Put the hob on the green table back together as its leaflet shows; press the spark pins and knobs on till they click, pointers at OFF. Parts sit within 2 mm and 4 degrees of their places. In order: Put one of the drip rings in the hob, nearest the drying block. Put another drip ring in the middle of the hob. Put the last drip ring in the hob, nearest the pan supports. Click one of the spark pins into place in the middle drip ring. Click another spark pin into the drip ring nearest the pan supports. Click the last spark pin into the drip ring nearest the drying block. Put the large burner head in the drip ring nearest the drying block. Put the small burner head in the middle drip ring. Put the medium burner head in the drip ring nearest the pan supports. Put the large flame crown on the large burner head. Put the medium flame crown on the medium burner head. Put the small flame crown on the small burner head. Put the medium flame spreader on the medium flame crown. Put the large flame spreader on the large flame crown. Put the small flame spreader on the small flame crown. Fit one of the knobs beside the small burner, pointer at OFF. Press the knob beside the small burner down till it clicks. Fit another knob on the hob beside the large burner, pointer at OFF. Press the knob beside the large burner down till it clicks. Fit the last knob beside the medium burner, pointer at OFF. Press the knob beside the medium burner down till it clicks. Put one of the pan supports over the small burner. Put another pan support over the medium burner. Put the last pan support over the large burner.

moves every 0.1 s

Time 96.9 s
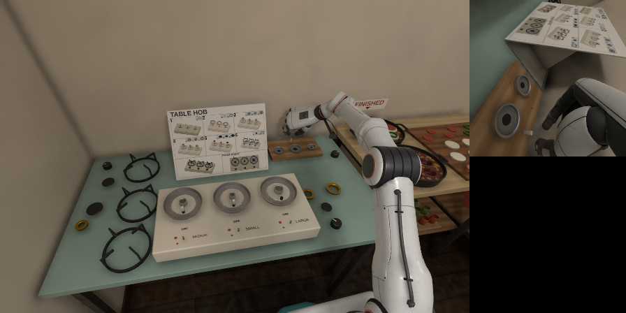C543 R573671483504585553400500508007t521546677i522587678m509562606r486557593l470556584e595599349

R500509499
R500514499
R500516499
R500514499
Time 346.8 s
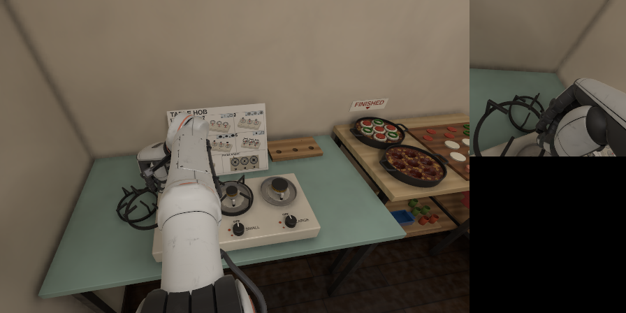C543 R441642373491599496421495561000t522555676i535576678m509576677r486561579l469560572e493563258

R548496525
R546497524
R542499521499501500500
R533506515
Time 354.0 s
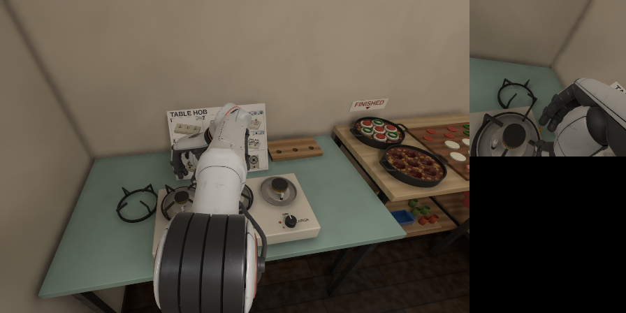C543 R458645388487599492417493555026t521543676i533590678m509590677r486557594l470555585e493564277

R455490510501501497500
R450499511502501497500
R449506511503501497500
R450509511503501497500
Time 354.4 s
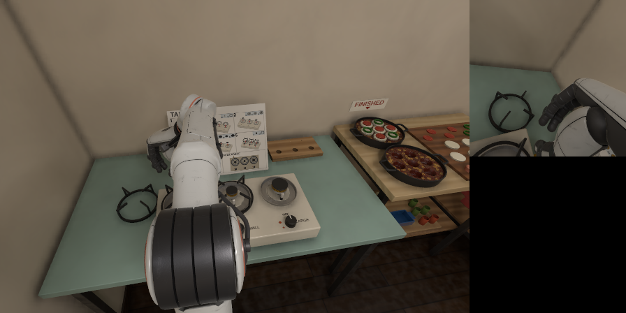C543 R437644393492600494417497556026t521543676i533590678m509590677r486557594l470555585e489565281

R450513511503501498500
R452519510504501498500
R459526508503501498500
R468531507503501498500
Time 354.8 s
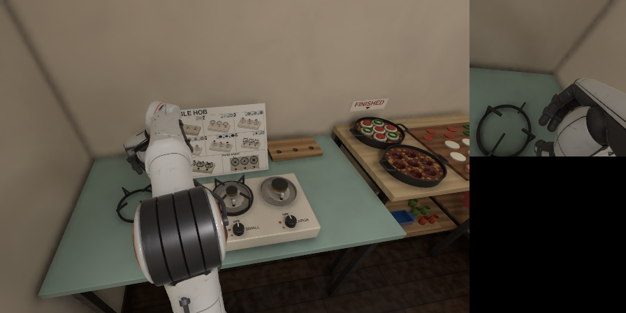C543 R417652397497600497418500557026t521543676i533590678m509590677r486557594l470555585e483567289

R480533504503501499500
R489532501503501499500
R496525500
R499518500
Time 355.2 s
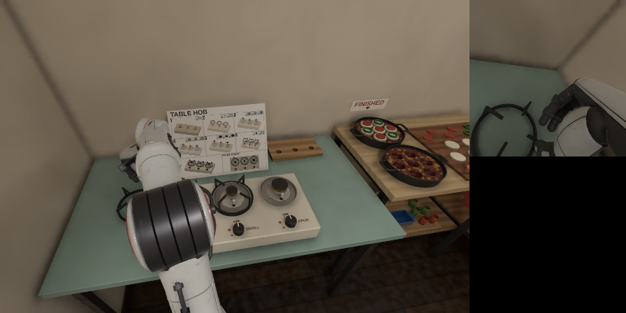C543 R411665399500600499419501558026t521543676i533590678m509590677r486557594l470555585e479569293

R501508500
hold
hold
R501500499
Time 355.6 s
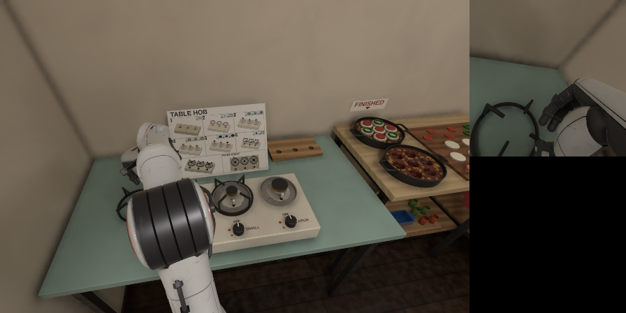C543 R411668399500600500419500558026t521543676i533590678m509590677r486557594l470555585e479570294

hold
R501502498
R501506498
R501511498500501499500
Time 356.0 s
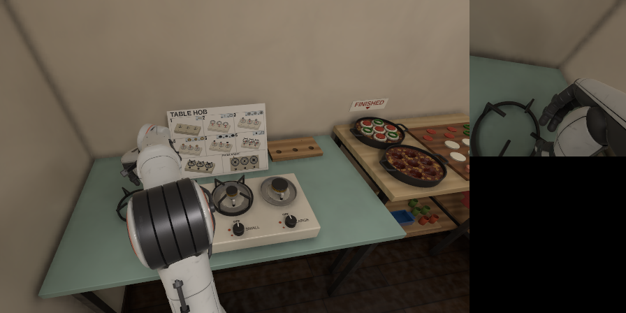C543 R411669399500600500419500558026t521543676i533590678m509590677r486557594l470555585e479570294

R501514499
R501513499
R501511499
R501506500
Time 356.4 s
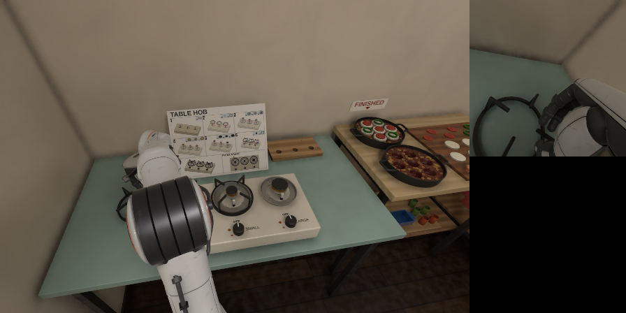C543 R411675399501600500419501559026t521543676i533590678m509590677r486557594l470555585e478570296

R501502499
hold
hold
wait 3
R501498500
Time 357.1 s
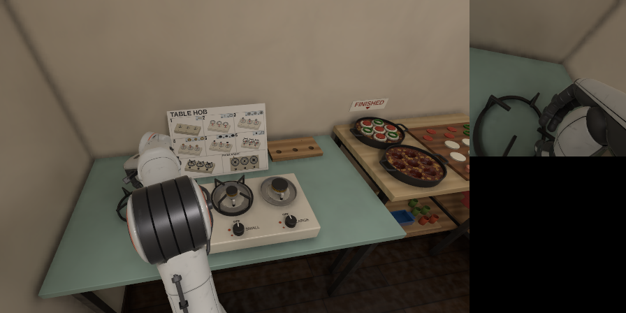C543 R411676399501600500419501559026t521543676i533590678m509590677r486557594l470555585e478571296

hold
hold
R501499499500500501500
hold
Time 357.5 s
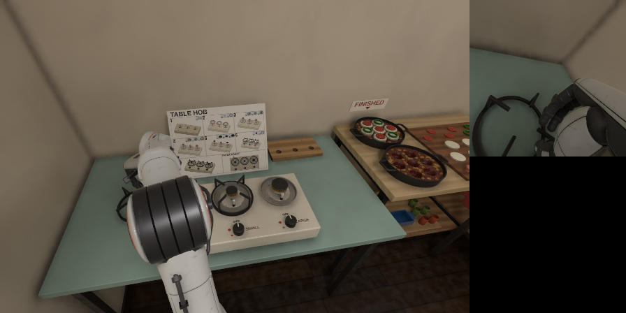C543 R411676399500600500419500559026t521543676i533590678m509590677r486557594l470555585e478571296

Rt500502500i500498500m500498500
R501499499t500504500i500495500m500496500
R501500499m500496500
Rt500503500i500495500m500496500
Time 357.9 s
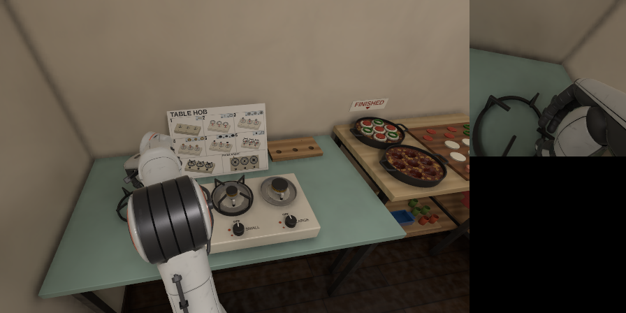C543 R411676399500600500419500559019t521546676i533586678m509586678r486557594l470555585e478571296

Rt500503500i500495500m500496500
Rt500503500i500495500m500496500
Rt500503500i500495500m500496500
Rt500503500i500495500m500496500
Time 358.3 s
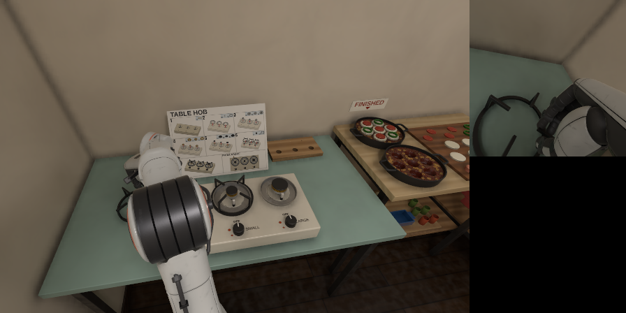C543 R411676399500600500419500559010t522550676i534580678m509581678r486557594l470555585e478571296

Rt500503500i500500499m500496500
Rt500503500i500501499m500495500
Rt500503500m500495500
Rt499504501m500501500
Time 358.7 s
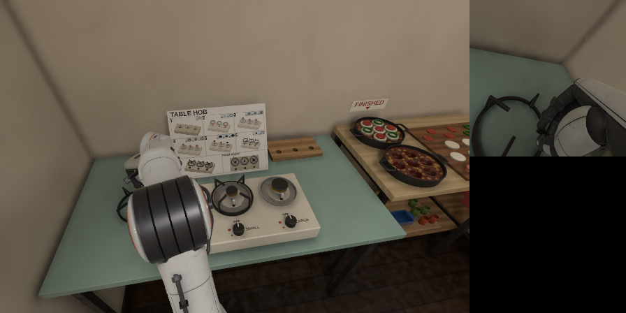C543 R411676399500600500419500559004t522553676i534580678m509577679r486557594l470555585e478571296

Rt500506498i499498499m500497498r500500499l500500499
Rt502519492i498491497m499490494r500500496l500501497
Rt504531485i497485494m498483491l501501496
R501497499t504534485i497485494m498481491r500500496l501501496
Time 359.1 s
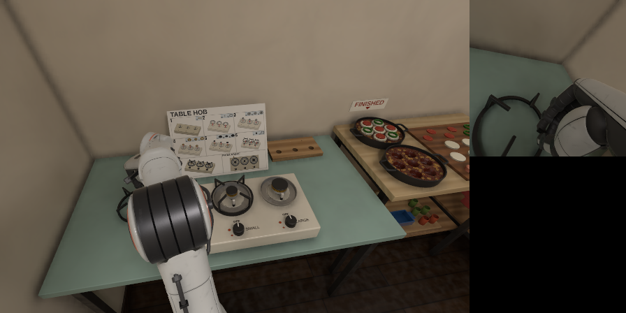C543 R411676399500600500419500559000t522556675i533577677m509577677r486557591l470556582e478571296

R501491499m499482491r500500496l501501496
R501484499r500500496
R501474500t504533485r500501496l501501497
R501466500i497485494r500501496l500501497
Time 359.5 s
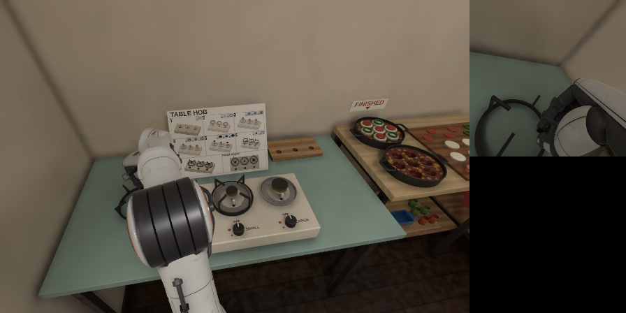C543 R411671399500600500419500559000t523556676i533578677m510575677r486557586l470557577e479570294

R501456500
R503450502499500501500i497484493m497485492r500501496l500501497
R511449505
R522453507498500502500
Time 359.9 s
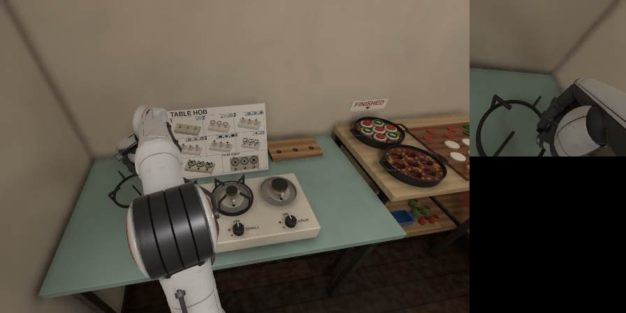C543 R413651400499600500419500559000t523556675i533579677m509575677r486559581l469559574e481568290

R537465505498500503500t502532485r499502498l500501499
R549479503
R555488501498500502500
R556492499498500502500
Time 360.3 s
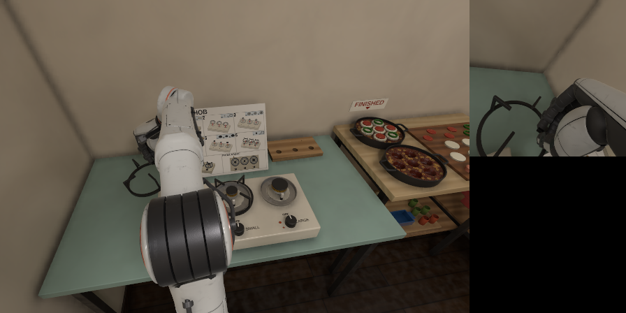C543 R431640402496600499419497559000t523556675i533579677m509575677r486560580l469560573e487566287

R557495499498500502500
R557496499498500502500
R556497499497500502500
R555498499
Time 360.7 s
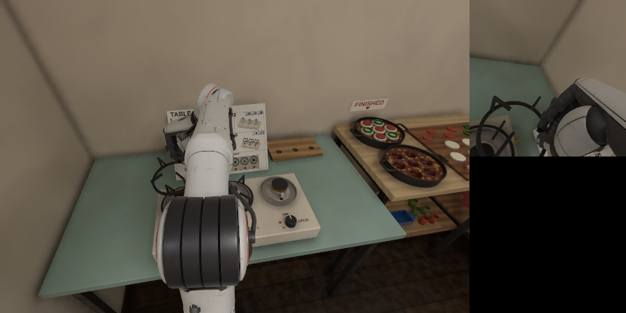C543 R455639401492600497419495559000t523556675i533579677m509575677r486560580l469560573e492566285

R556498500498499501500
R557499500498499501500
R556499500498500501500
R556499500498500501500
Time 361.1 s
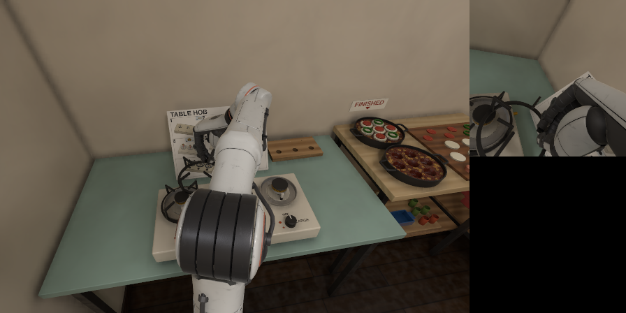C543 R479638402490599496419494559000t522556675i533579677m509575677r486560580l469560573e497567288

R556500501498500501500
R556500502498500501500
R555500502498500501500t501532486i497483493m499485493r500501499
R556500501
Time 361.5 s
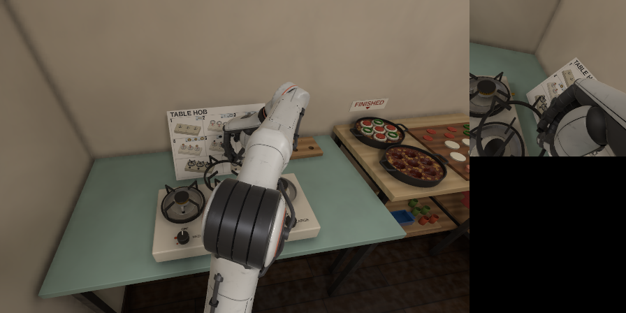C543 R503638403488599494419493559000t522556675i532579677m509575677r486560579l469560572e505570294

R555501501498500500500
R555501502
R555502502499500501500
R556502500499500501500
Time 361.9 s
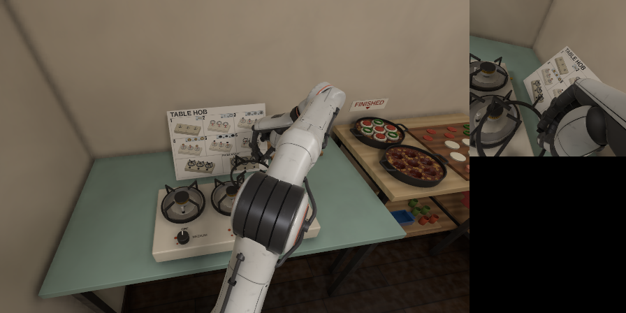C543 R527639404487599494419493559000t522556675i532578677m509575677r486561579l469560572e515576302

R553504498
R549506496
R538510491499500500500
R528514488
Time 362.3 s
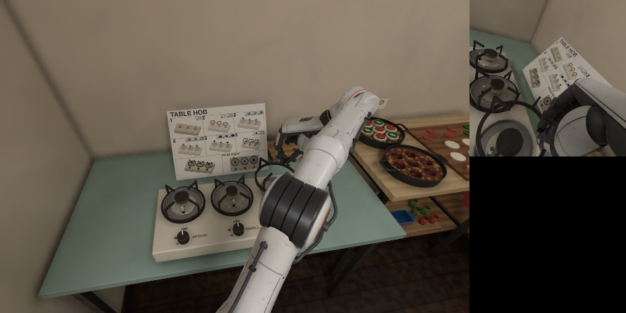C543 R548642402486599493419493559000t522556675i532578677m509575677r486561579l469560572e526583307

R514515490
R505514494
R499507497
hold
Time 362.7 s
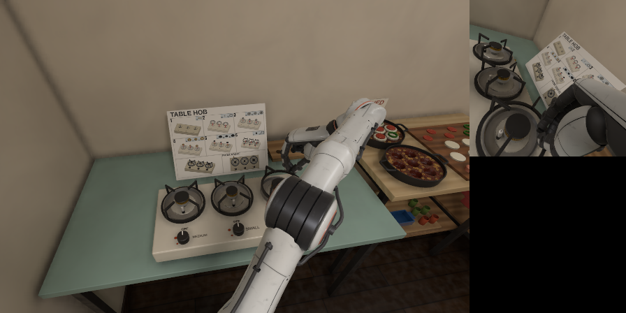C543 R552648399486599493419493559000t522556675i532578677m509575677r486561579l469560572e528584307

R499498499
R500498499499500500500
hold
hold
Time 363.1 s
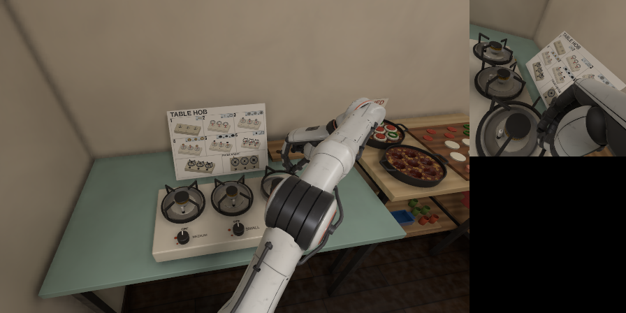C543 R552648400487599492419494559000t522556675i532578677m509575677r486561579l469560572e528584307

hold
Rt500532485m499486493
R498498498
R497498498
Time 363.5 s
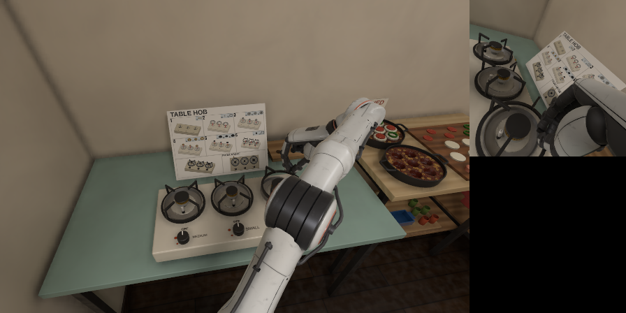C543 R552648399487599492419494559000t522556675i532578677m510576677r486561579l469560572e528584307

hold
hold
hold
R499500499500498501500
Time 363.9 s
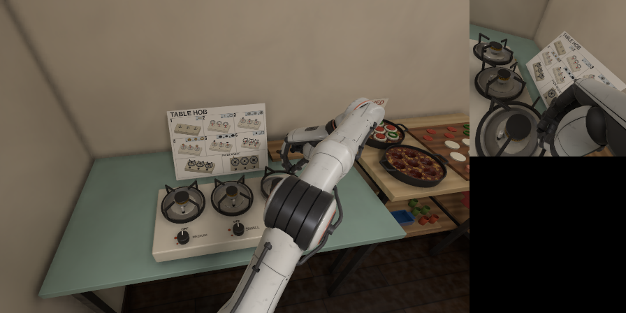C543 R552648399487599492419494559000t522556675i532578677m510576677r486561579l469560572e527583307

R498501500500496501500
R498502501500495502500
R497503501500494502500
R498503500500494501500
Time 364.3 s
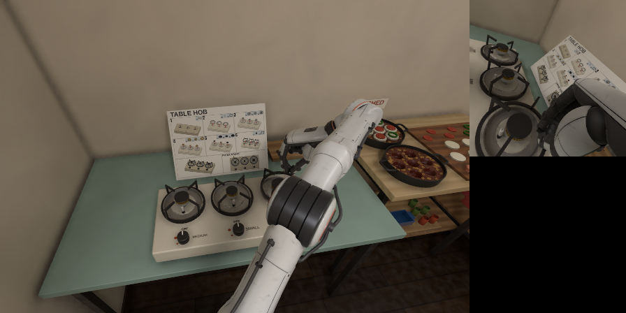C543 R551650400485599492415492552000t522556675i532578677m510576677r486561579l469560572e529586309

R498501500500496501500
R499499499500498501500
hold
hold
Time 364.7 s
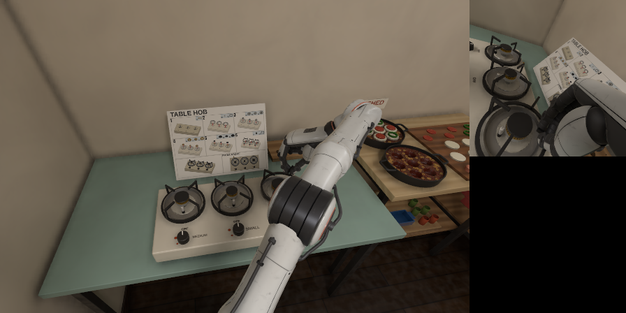C543 R551651400485599492413491549000t522556675i532578677m510576677r486561579l469560572e530588311

hold
R498499499
R496501500
R496502501
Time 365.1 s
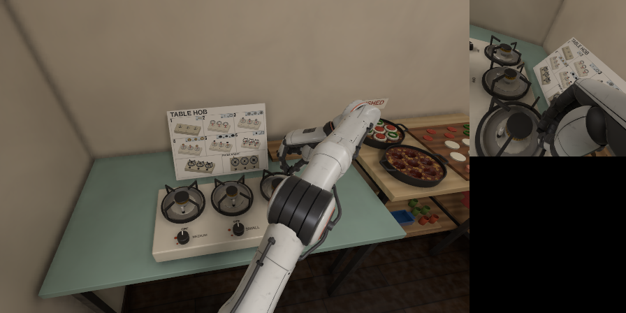C543 R550652401485598492413491549000t522556675i532578677m510576677r486561579l469560572e530588311

R496502501500501500500
R496502500
R496502500
R498503500
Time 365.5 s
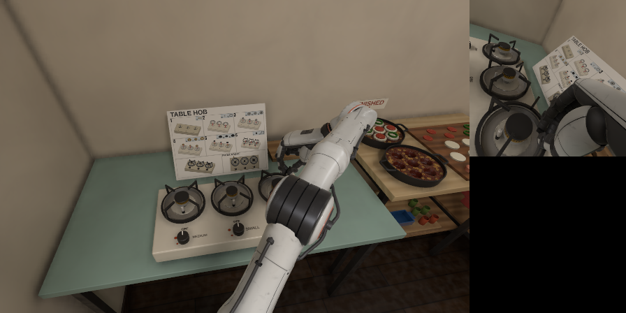C543 R549653401485599492414491550000t522556675i532578677m510576677r486561579l469560572e529587311

R499504499
R499504498
R499503499
R500503499
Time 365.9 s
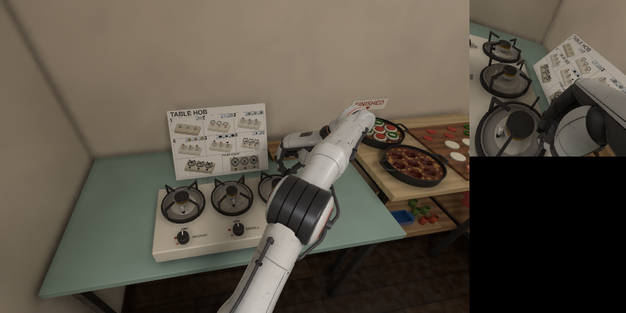C543 R549656401485599492414491550000t522556675i532578677m510576677r486561579l469560572e529587311

R500504499
R499503499500500501500
R499501499
R499499498
hold
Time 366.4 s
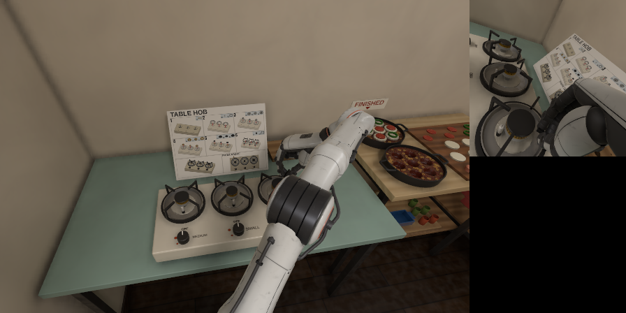C543 R549657401484598492414490550000t522556675i532578677m510576677r486561579l469560572e529588311

hold
R499500499t499523491i499488495m498490496
Rt500507498i500496499m499497499
Rt500499500i499501500m501500500
Rt500499500i499501500m501501500
Rt500499500i499502500m500502500
Rt500498500i500502500m500502500
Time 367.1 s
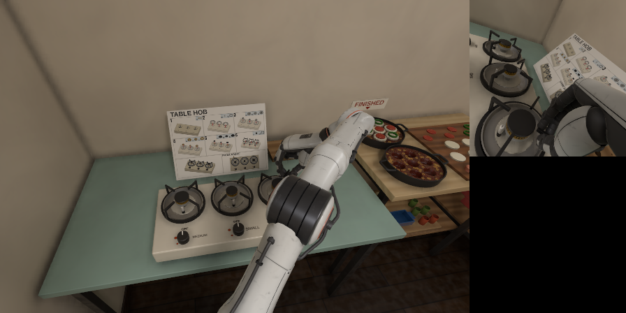C543 R549658401484598492414490550004t522554676i532580678m510578678r486561579l469560572e529588311

Rt500494500i500507500m500509500r500499502l500499502
Rt499492500i501507500m500510500r500498506l501497504
Rm499507500r500498505l501497508
Rr500498508l500499505
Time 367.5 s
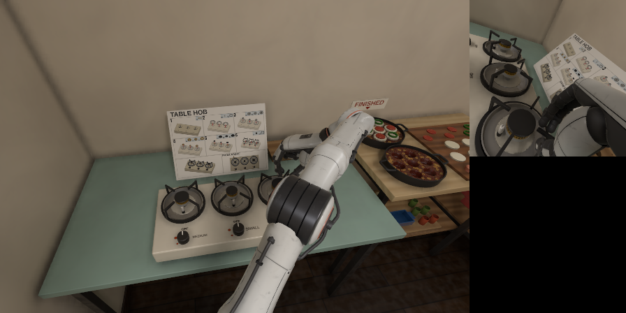C543 R549658401484598492414490550020t521546676i533588678m510588678r486559584l469557577e529588311

Ri501500500r500499506l500500503
Rr500499506l501500502
Rl501500502
Rr500500503l500500502
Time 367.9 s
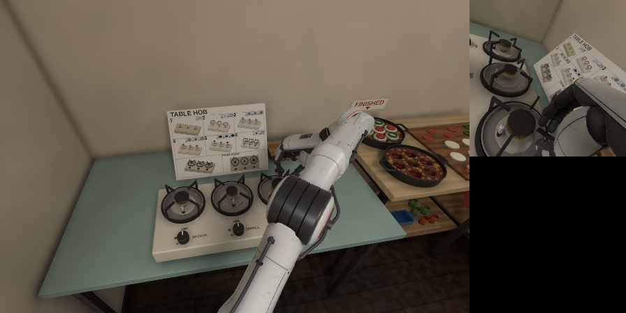C543 R549658401484598492414490550021t521545676i534588678m509588678r486557592l469557582e529588311

Rl500500502
hold
Rl501499501
Rl501499501
Rl501499501
R500498499t500495500i500505500m500505500
R500493499t500489500i500511500m500510500
R499488499t500485500i500515500m500515500
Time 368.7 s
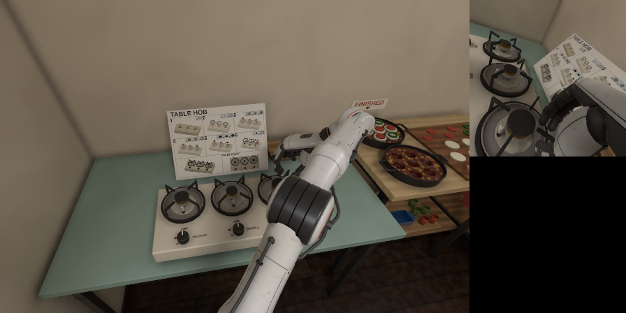C543 R549657401484598492414490550032t521540676i534593678m509593678r486557594l470555584e529588311

R499482499t500484500i500516500m500516500
R499477499500500499500t500488500i500512500m500512500
R499472498501500497500
R498467498502500496500
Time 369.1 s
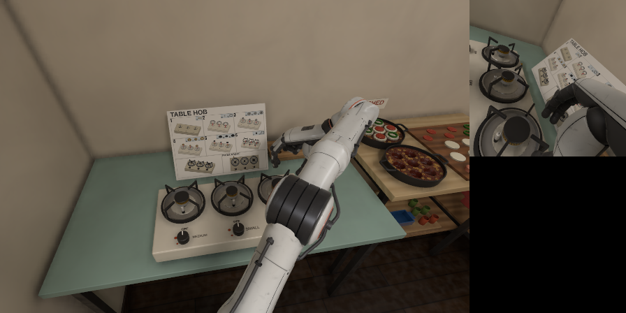C543 R549648401486599493414491550065t521523676i534610678m509610678r486557594l470555584e528586310

R498463497503500495500
R497462496503500494500
R497464495503501494500
R497468494503501494500
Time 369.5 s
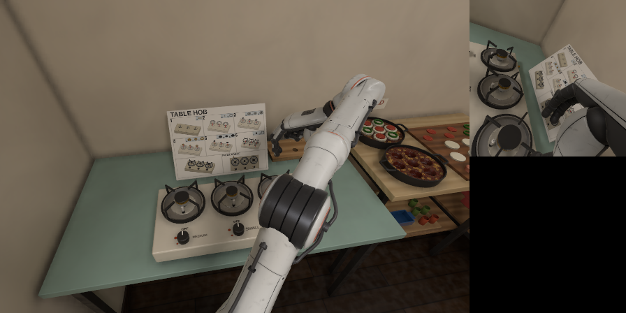C543 R548632400494600497414496550067t521523676i534611678m509610678r486557594l470555584e524582306

R496475491502500496500
R495482489501500497500
R495490489501500498500
R495495490
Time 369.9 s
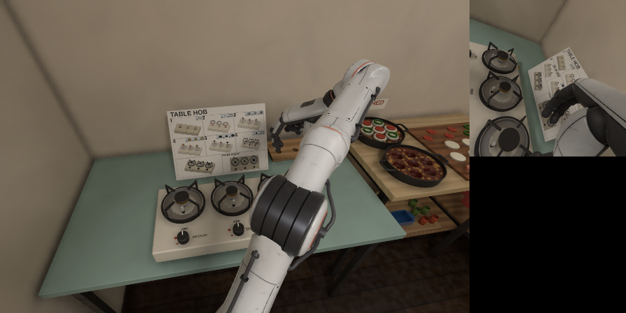C543 R547624397499600500414499550067t521523676i534611678m509610678r486557594l470555584e520577301

R497499493500500499500
hold
hold
hold
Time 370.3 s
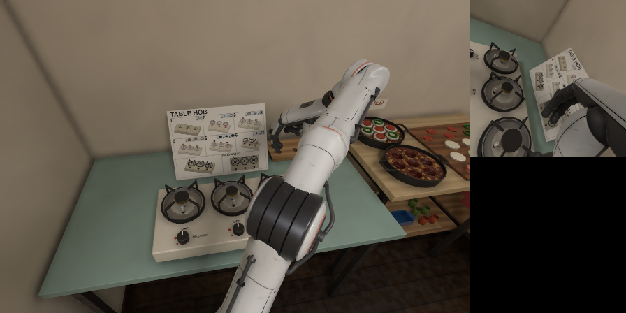C543 R547624395500600500414500550067t521523676i534611678m509610678r486557594l470555584e519576299

hold
hold
hold
hold
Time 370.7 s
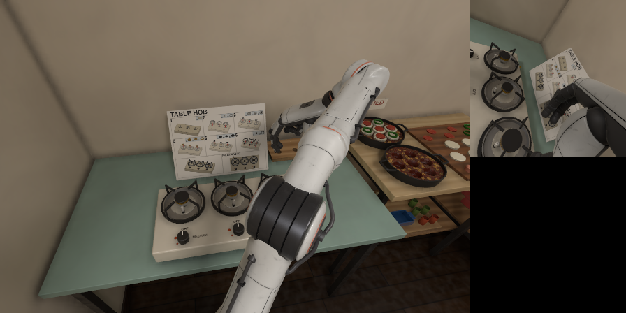C543 R547624395500600500414500550067t521523676i534611678m509610678r486557594l470555584e519576299

hold
hold
hold
hold
